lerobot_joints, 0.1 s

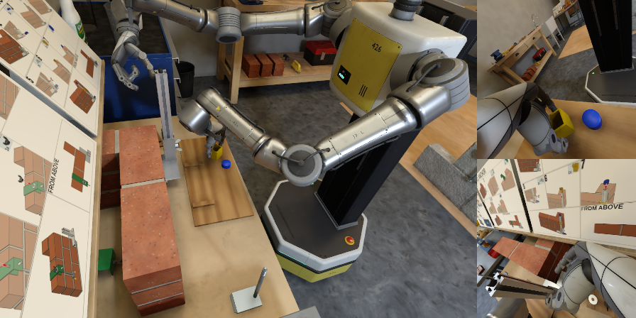R joints 70 35 -27 55 93 -88 36, 777 -149 307, -51 66 -56, 85 30 -43, 28, tips 14 20 134, 17 82 135, 7 47 81, -11 43 72. L joints 56 12 -49 77 87 -91 -72, 562 -81 41, 0 0 -100, 73 69 0, 35, tips 13 -16 134, 16 -86 135, 7 -47 80, -11 -43 71. Torso joints 666. Base. Camera 774 637 732, -28 -66 -70, -95 31 9
{"right_j1.pos": 70.1, "right_j2.pos": 35.0, "right_j3.pos": -26.7, "right_j4.pos": 55.3, "right_j5.pos": 92.9, "right_j6.pos": -87.9, "right_j7.pos": 36.1, "right_grip.pos": 27, "right_thumb_x.pos": 13.5, "right_thumb_y.pos": 19.9, "right_thumb_z.pos": 134.1, "right_index_x.pos": 16.5, "right_index_y.pos": 81.7, "right_index_z.pos": 135.0, "right_middle_x.pos": 6.7, "right_middle_y.pos": 46.9, "right_middle_z.pos": 80.5, "right_ring_x.pos": -10.5, "right_ring_y.pos": 43.1, "right_ring_z.pos": 71.8, "left_j1.pos": 56.3, "left_j2.pos": 11.8, "left_j3.pos": -49.5, "left_j4.pos": 76.9, "left_j5.pos": 86.5, "left_j6.pos": -90.7, "left_j7.pos": -72.3, "left_grip.pos": 34, "left_thumb_x.pos": 12.8, "left_thumb_y.pos": -15.6, "left_thumb_z.pos": 134.1, "left_index_x.pos": 16.2, "left_index_y.pos": -86.0, "left_index_z.pos": 135.1, "left_middle_x.pos": 6.9, "left_middle_y.pos": -47.2, "left_middle_z.pos": 80.3, "left_ring_x.pos": -10.8, "left_ring_y.pos": -43.3, "left_ring_z.pos": 71.5, "t1.pos": 666.2, "forward.pos": 0.0, "left.pos": 0.0, "turn_left.pos": 0.0}

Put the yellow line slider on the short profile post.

{"right_j1.pos": 70.1, "right_j2.pos": 35.0, "right_j3.pos": -26.7, "right_j4.pos": 55.2, "right_j5.pos": 92.9, "right_j6.pos": -87.9, "right_j7.pos": 36.1, "right_grip.pos": 27, "right_thumb_x.pos": 13.4, "right_thumb_y.pos": 19.9, "right_thumb_z.pos": 134.0, "right_index_x.pos": 16.5, "right_index_y.pos": 81.7, "right_index_z.pos": 135.0, "right_middle_x.pos": 5.9, "right_middle_y.pos": 46.9, "right_middle_z.pos": 80.2, "right_ring_x.pos": -10.5, "right_ring_y.pos": 43.1, "right_ring_z.pos": 72.1, "left_j1.pos": 56.3, "left_j2.pos": 11.8, "left_j3.pos": -49.5, "left_j4.pos": 76.9, "left_j5.pos": 86.5, "left_j6.pos": -90.8, "left_j7.pos": -72.2, "left_grip.pos": 31, "left_thumb_x.pos": 13.3, "left_thumb_y.pos": -18.1, "left_thumb_z.pos": 134.1, "left_index_x.pos": 16.2, "left_index_y.pos": -83.0, "left_index_z.pos": 135.1, "left_middle_x.pos": 6.2, "left_middle_y.pos": -47.7, "left_middle_z.pos": 80.2, "left_ring_x.pos": -10.8, "left_ring_y.pos": -43.0, "left_ring_z.pos": 71.2, "t1.pos": 666.2, "forward.pos": 0.0, "left.pos": 0.0, "turn_left.pos": 0.0}
